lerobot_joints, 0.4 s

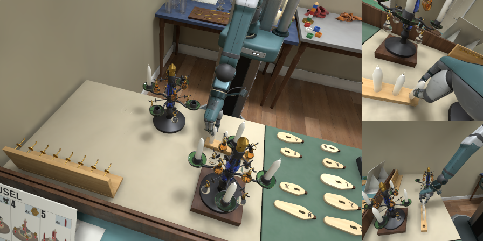R joints -6 41 111 -12 24, 635 91 92, 6 25 -97, 98 -22 0, 5, tips 15 32 124, 16 60 125, 6 44 69. Torso joints 651. Base. Camera 1245 190 785, -63 -26 -73, -45 89 8
{"j1.pos": -6.2, "j2.pos": 41.4, "j3.pos": 110.6, "j4.pos": -11.7, "j5.pos": 23.9, "grip.pos": 5, "thumb_x.pos": 15.4, "thumb_y.pos": 31.7, "thumb_z.pos": 124.3, "index_x.pos": 15.6, "index_y.pos": 59.5, "index_z.pos": 125.3, "middle_x.pos": 6.3, "middle_y.pos": 44.3, "middle_z.pos": 68.5, "t1.pos": 651.4, "forward.pos": 0.0, "left.pos": 0.0, "turn_left.pos": 0.0}

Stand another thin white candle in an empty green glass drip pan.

{"j1.pos": -6.2, "j2.pos": 39.2, "j3.pos": 111.4, "j4.pos": -10.5, "j5.pos": 23.6, "grip.pos": 0, "thumb_x.pos": 16.3, "thumb_y.pos": 42.4, "thumb_z.pos": 121.4, "index_x.pos": 16.6, "index_y.pos": 49.4, "index_z.pos": 122.1, "middle_x.pos": 6.3, "middle_y.pos": 44.3, "middle_z.pos": 64.7, "t1.pos": 651.4, "forward.pos": 0.0, "left.pos": 0.0, "turn_left.pos": 0.0}
